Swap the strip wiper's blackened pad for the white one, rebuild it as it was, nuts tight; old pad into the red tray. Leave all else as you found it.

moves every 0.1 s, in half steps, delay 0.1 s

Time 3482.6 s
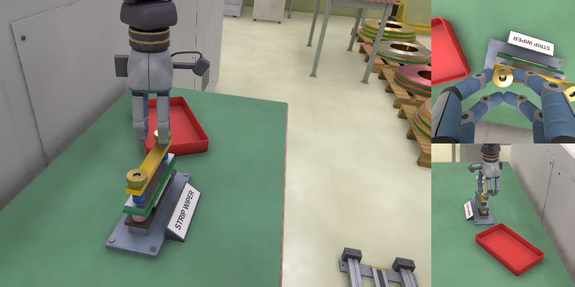C533 R479576375500600500529500404024t519480647i518520647m482508642r482493643e536457323

R503500492500446500500t499506498i501493497m500507502r500493502
R502500496500474500500i501494498m500506502r500493502
R502500500500492500500t499505499i501496499m500505502r500495502
Rt499506498i501494498m500502501r500498501
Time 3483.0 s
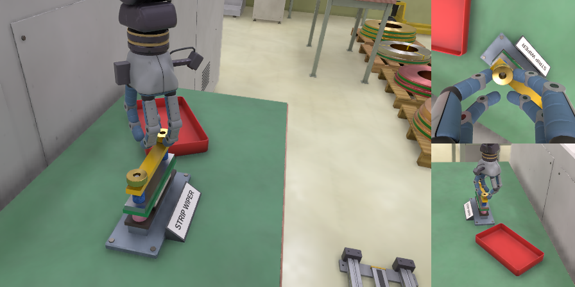C533 R479576373500600500558500418025t519480647i518520647m482514644r482487644e536457322

Rt499508497i501490497m500497499r500503499
R500500500500504500500t500504498i500495498m500498499r500502499
R500500500500508500500t501500500i500501500m500499500r500500499
R498498502500520500500t501499500m500502500r500498500
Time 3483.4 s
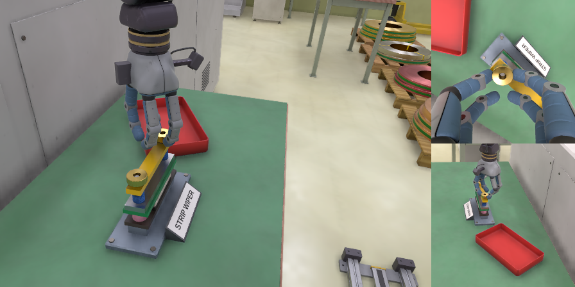C533 R480576373500600500556500417026t519479647i518521647m482514645r482487644e536457322

R496498504500536500500t500499500i500501500m500503500r500497500
R497500508500560500500t500499500i500501500m500503500r500497501
R497502512500588500500t500499500i500502500
R500502516498606500500t500495500i500505500m500505501r500494501
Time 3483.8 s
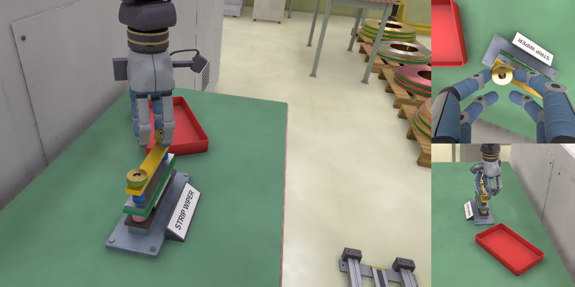C533 R479576375500600500519501402029t519477647i518522647m482517645r482484645e536457323

R500500518498614500500t500494499i500507500m500509501r500490501
R504500518498616500500i500505500m500510501r500490501
R508500515498616498500t500498499
R512500513498616498500m500504501
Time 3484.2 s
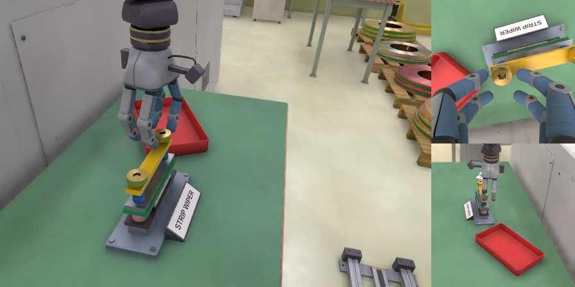C533 R480576378500600500442500418041t519471647i518528647m482526646r482474646e535458325

R514500513500616500500t500501500
R515500508500616500500r500499500
R517500504500616500500
R518500502498616498500
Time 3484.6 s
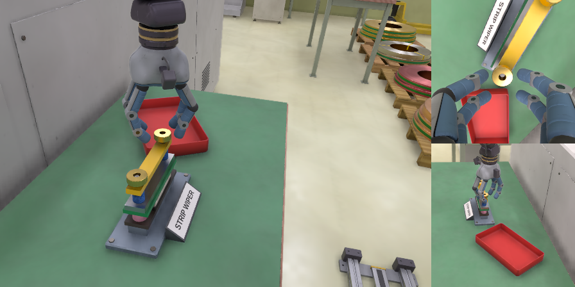C533 R483576380500600500401500486040t519472646i518528647m482528647r482473646e537458326

R518500500498616500500
R516502496498616500500
R515500490500616500500
R513500488500616498500
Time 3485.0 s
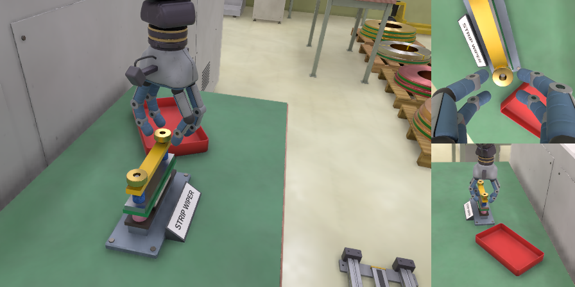C533 R486576379500600500422500562040t519472646i518528647m482528647r482473646e539457325

R510498485500616500500
R506502483498616500500
R504500481498616500500
R500500484498616500500
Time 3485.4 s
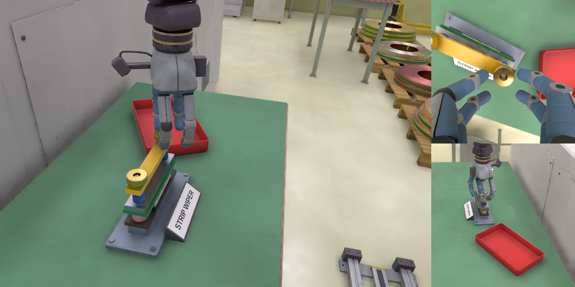C533 R488576376500600500491500600040t519472646i518528647m482528647r482473646e540455323

R498500482500616500500
R494502485500616498500
R490500485498616498500
R486500487498616500500
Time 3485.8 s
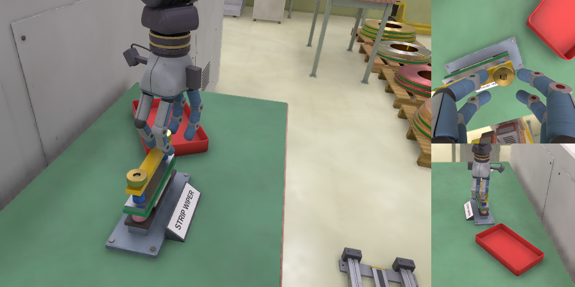C533 R487576373500600500566500575040t519472646i518528647m482528647r482473646e540455321

R485500490500616500500
R483500494500616500500
R484500498500616500500
R484500500498616500500
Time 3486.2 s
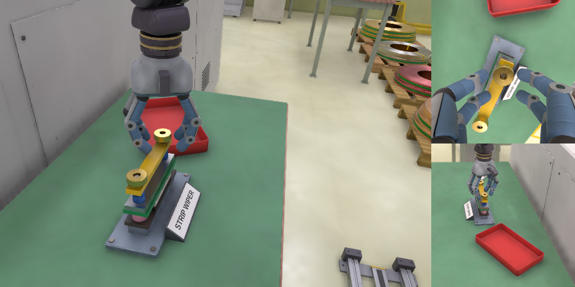C533 R483576371500600500600500503040t519472646i518528647m482528647r482473646e538455321

R482500504498616500500
R486500504498592500500
R492500503500548500500
hold
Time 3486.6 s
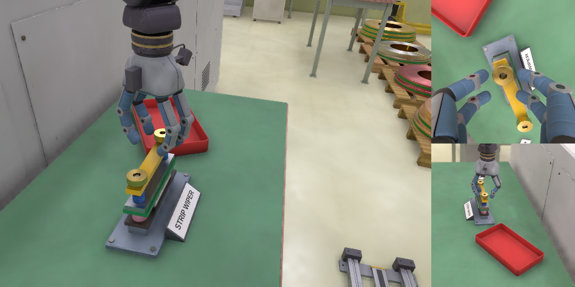C533 R481576372500600500584500446040t519472646i518528647m482528647r482473646e537456322

hold
R502500500500500500500
hold
Rt500503500i500496499m500497500r500503500
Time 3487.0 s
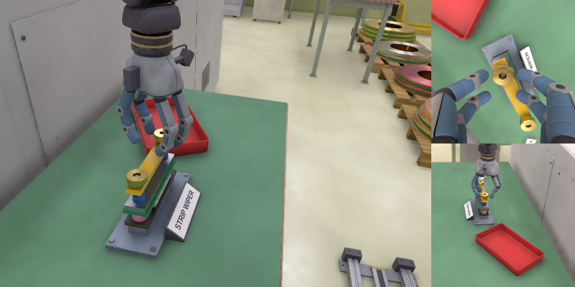C533 R481576372500600500583500445040t519472646i518528647m482528647r482473646e537456322

Rt500507500i500494499m500495500r500506500
Rt500505500i500494500m500495500
Rt500505500i500495500m500495500
Rt500505500i500496500m500495500r500504500
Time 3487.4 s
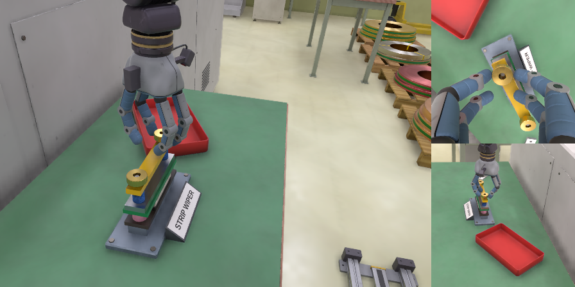C533 R481576372500600500583500445030t519477647i518523646m482523647r482477646e537456321

Rt499500500i500496500m500495500r500504500
Rt500504499i500494499m500495499r500505499
Rt500508497i500488496m500490496r500510497
Rt500512496i500484494m500487495r500513495
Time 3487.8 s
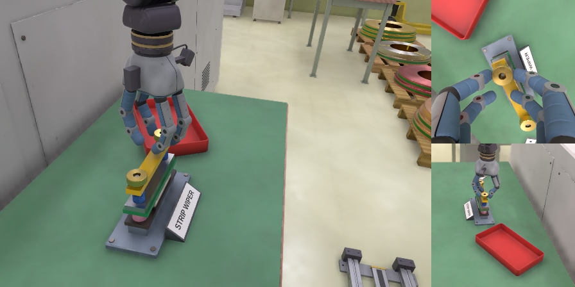C533 R481576372500600500583500445026t519479647i518520647m482516645r482483645e537456321

Rm500489495
R500500500500494500500t500514496i500483494m500492497r500509497
R502500498500486500500t500510497i500488496m500500501r500499501
R504500498500470500500t500506498i500492498m500506503r500494503
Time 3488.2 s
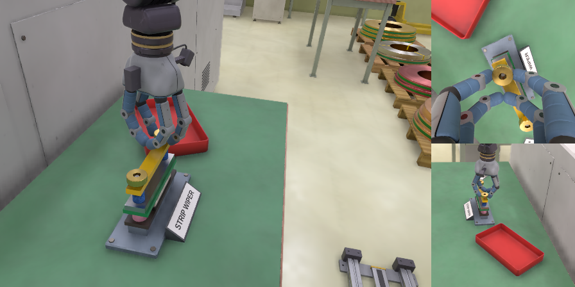C533 R481576372500600500586500448024t519480647i518520646m482507642r482493642e537456321

R508500497500450500500
R512500497500426500500t500505498i500493498m500506502r500494502
R514500498502402500500i500492498m500502501r500498501
R516500500502388500500t499508498i500489497m500498499r500502499
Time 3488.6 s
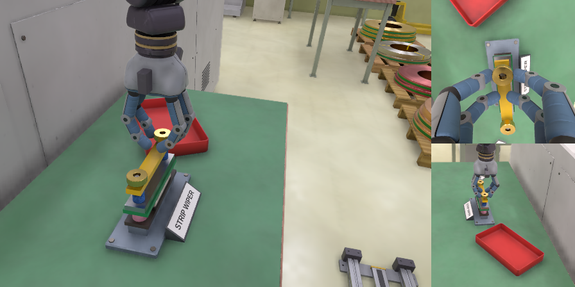C533 R483576371500600500600500494026t519479647i518521647m482513645r482487645e538455321

R517500504502382500500i500489497m500498499r500502499
R517500508500382500500t499506499i500491498m500499500r500501500
R513500511500382500500i500490497
R512500513500382500500t500505498i500491497m500502500r500498500
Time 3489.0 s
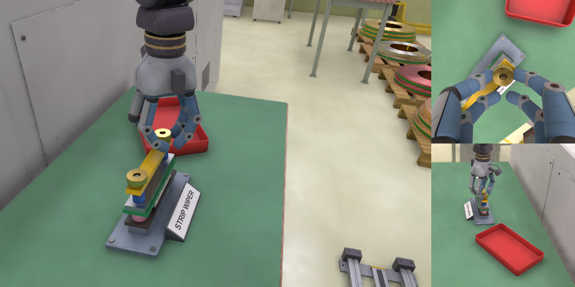C533 R486576373500600500572500569025t519480647i518521647m482512644r482488644e540455321

R508500515500380502500i500493498m500502501r500498501
R506500515500380500500t500504499i500493498m500503501r500497501
R502498518502380500500
R500500518502382500500t500504499i500491497m500500499r500500499
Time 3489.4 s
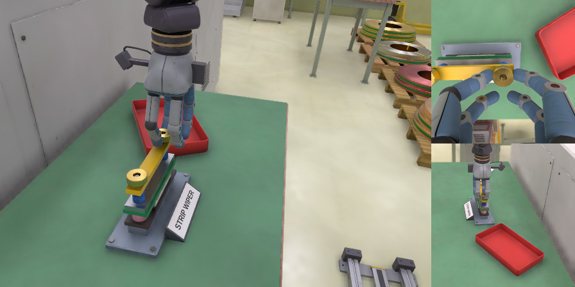C533 R487576376500600500498500600025t519480647i518521647m482514645r482486645e540455323

R498500516500382502500
R492500515500382500500i500492498m500500499r500500499
R489500513502380500500t499505498i500491497m500499500r500501500
R485500510502380500500
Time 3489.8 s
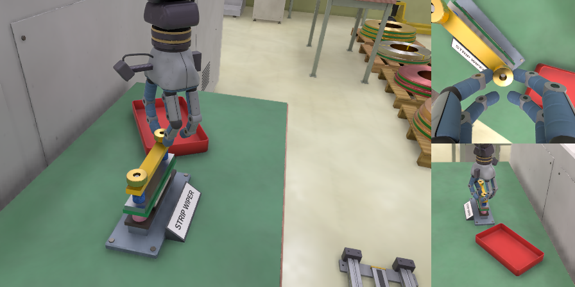C533 R487576379500600500432500574025t519480647i518521647m482514644r482486644e539456324

R483498508500382500500t499506498
R483500506500382500500t499507498i500489497m500497500r500503500
R482500500500382502500t500506498i500491498m500499500r500501500
R482500498502382502500t500507498
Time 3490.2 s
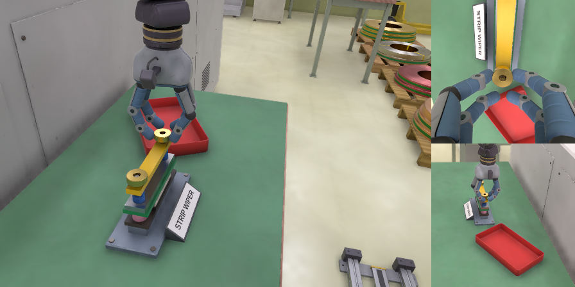C533 R483576380500600500401500490025t519479647i518520646m482512644r482488644e537458326

R483500496502382502500t500508497i500490497m500499499r500501499
R485500492502380500500t499506498i500493498m500502500r500498500
R485498490502380500500i500493498m500501500r500499500
R490500483500382500500i500493498m500503501r500497501
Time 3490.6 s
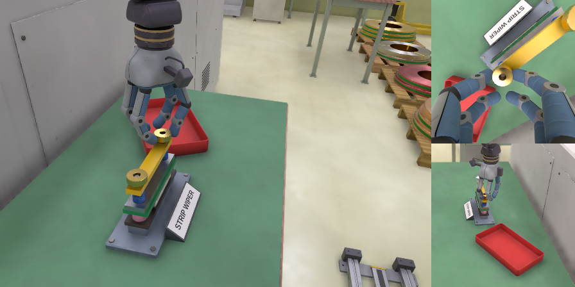C533 R480576378500600500440500420025t519479647i518520647m482512644r482487644e535458325

R492498483500382502500t499508498i500491497m500499500r500501500
R496500482500382502500t500509497i500489496m500497499r500503499
R500500482502382500500t500507498i500492497m500499500r500501500
R502500484502394500500t500509498i500491497m500499500r500501500
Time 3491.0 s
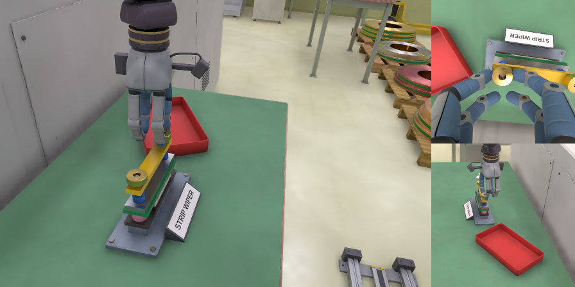C533 R479576375500600500518500402024t519479647i518520646m482511644r482489644e535458323

R505500487500414500500t499507498i500493498m500502501r500498501
R503500492500444500500i500492497m500501500r500499500
R502500496500474500500t499506498i500493498m500502500r500498500
Rt500505498i500494498
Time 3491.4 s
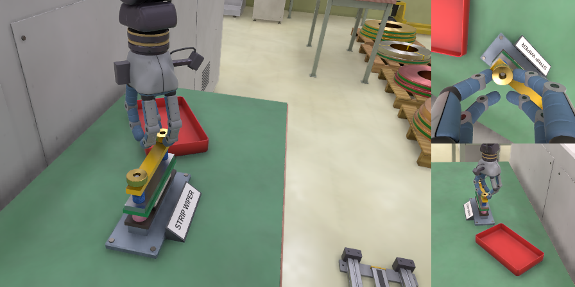C533 R479576373500600500557500418025t519479647i518520646m482512644r482487644e536457322

Rt500506498
Rt500507498i500491498m500499500r500501500
R500500500500502500500t500504499i500495499r500501500
R500500500500508500500t499500500i500499500m500499500
R498500502500520500500t500499500i500501500m500501500r500499500
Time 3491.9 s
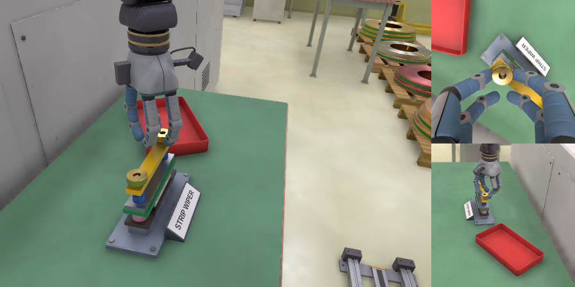C533 R479576373500600500556500417026t519479647i518520647m482512644r482487644e536457322

R498500504500536500500m500502500r500498500
R497500508500560500500t500499500i500502500m500503500r500497500
R498500514500586500500
R498500516498606500500t500496500i500505500m500506501r500494501
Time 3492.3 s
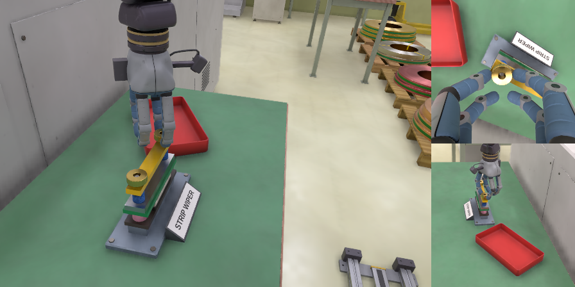C533 R479576375500600500519500402029t519477647i518522647m482515644r482485644e535457323

R500500518498612500500t500494500i500507500m500511502r500490502
R504500516498614500500t500495500i500505500m500511502r500489502
R508502515500614498500t500498499m500509501
R512500515500616498500m500505501r500495501
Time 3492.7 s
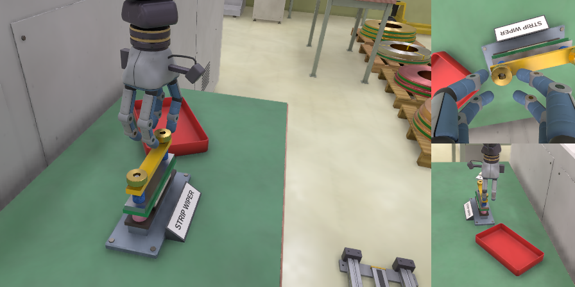C533 R480576378500600500444500417040t519471647i518528647m482525646r482475646e535458325

R514500513500614500500
R515500508500614500500
R517500504498614500500
R516502502498614500500
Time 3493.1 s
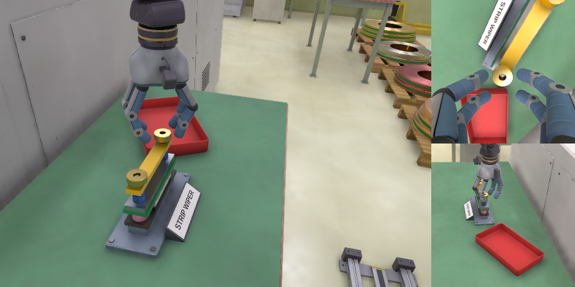C533 R483576380500600500401500483040t519472646i518528647m482528647r482473647e537458326

R518500500500614500500
R516500496500614500500
R515498492500614500500
R513500488498614500500
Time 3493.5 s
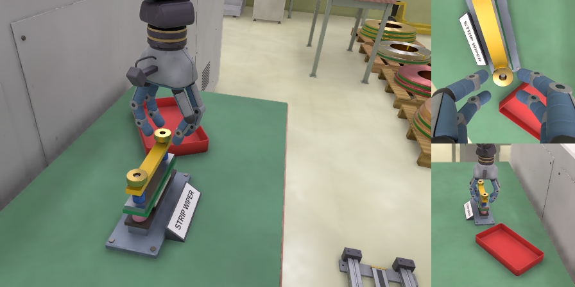C533 R486576380500600500414500551040t519472646i518528647m482528647r482473647e538457325

R511500487498616500500
R509500489498592500500
R503502494500548500500
R500500498
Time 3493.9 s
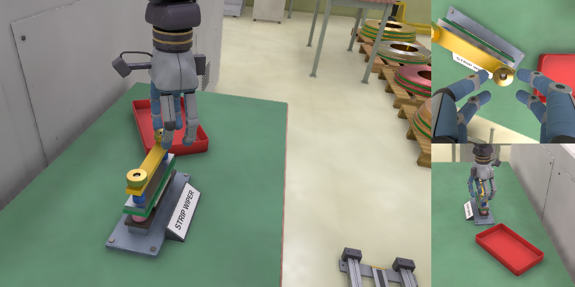C533 R488576377500600500468500595040t519472646i518528647m482528647r482473647e540456324

hold
hold
Rt500503500i500496500m500496500r500504500
Rt500507500i500495500m500495500r500505500
Rt500510500i500495500m500495500r500505500
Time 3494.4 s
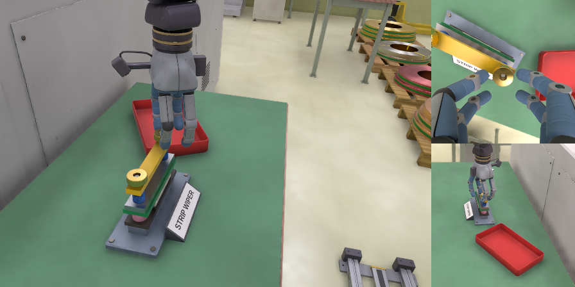C533 R487576377500600500468500595035t519474646i518525647m482525647r482475647e540456323

Rt500505500i500495500m500495500r500505500
Rt500504500i500495500m500495500r500505500
Rt500502499i500496499m500497499r500504499
Rt500506498i500491497m500493497r500507497
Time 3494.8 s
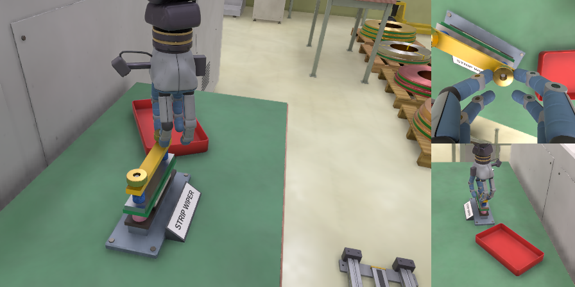C533 R487576377500600500468500595027t519479647i518522647m482520647r482480647e540456323

Rt500507498i500491497m500493497r500507497
R500500500500496500500t500508498i500489497m500492498r500507498
R500500502500486500500r500505499
R498500504500468500500
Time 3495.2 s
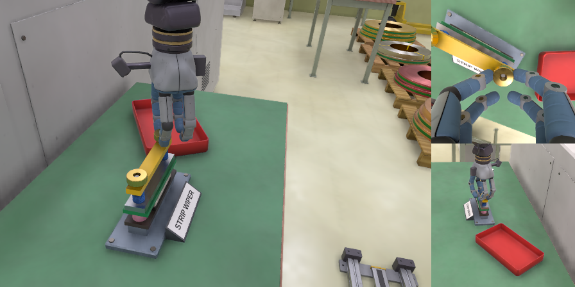C533 R487576377500600500464500593025t519480647i518521647m482512644r482488644e540456323

R497500508500448500500t500508497i500488496
R493500511500426500500
R489500511502404500500t499507498i500490497
R487500510502388500500t499505498i500494498m500504501r500496501
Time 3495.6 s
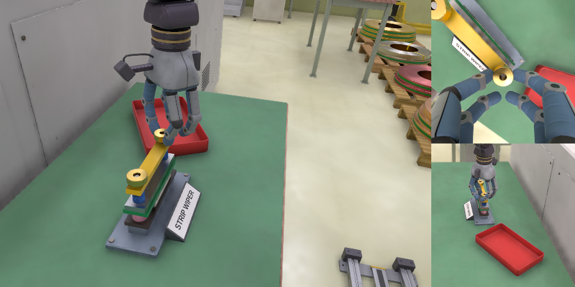C533 R486576379500600500425500566024t519480647i518521646m482511644r482489644e539457325

R485500508502382500500t499506498i500493498m500503501r500498501
R483500508500382500500t499507498i500492497m500501500r500499500
R482500500500382500500t500506498i500492498m500501500r500499500
R482500498502382502500m500499500r500501500
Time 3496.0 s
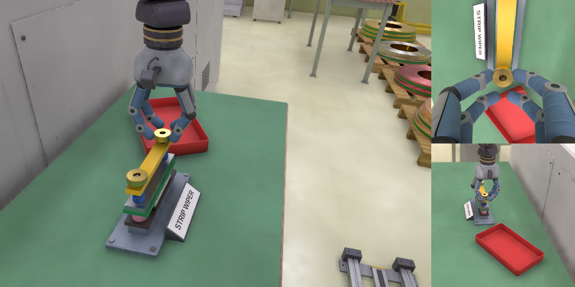C533 R483576380500600500401500490025t519480647i518520646m482513644r482487644e537458326

R481500494502382502500t500508497i500491497m500498499r500502499
R483500492502380500500t499506498i500493498m500501500r500499500
R485500490502380500500t499508498i500493498m500499500r500501500
R490500485500382500500t499507498i501494499m500502501r500498501
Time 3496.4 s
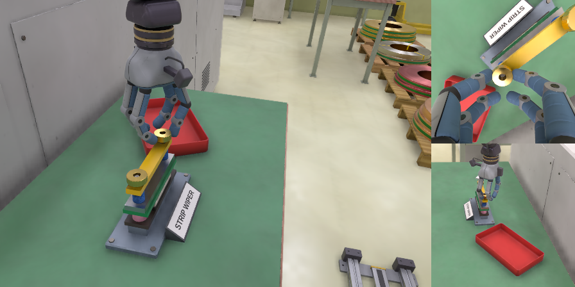C533 R480576379500600501433500426025t519479647i518520646m482512644r482488644e536458325

R492498483500382502500t499508498i501493498m500500501r500500501
R496500480500382500500t499509497i501491497m500498499r500502499
R500500480502382500500t499507498i501493498m500501500r500499500
R500500484500394500500t499508497i501493498m500500499r500500499
